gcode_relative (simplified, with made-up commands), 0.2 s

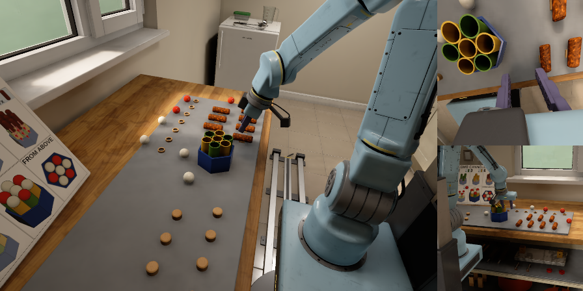R 342 -177 115, 31 0 -95, 0 -100 0, 39. Base. Camera 291 450 495, 15 -80 -59, -97 -24 8

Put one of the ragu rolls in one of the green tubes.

G91 G1 X-14.2 Y-38.7 Z-14.0 A-0.3 B-4.1 C0.0 S39.1
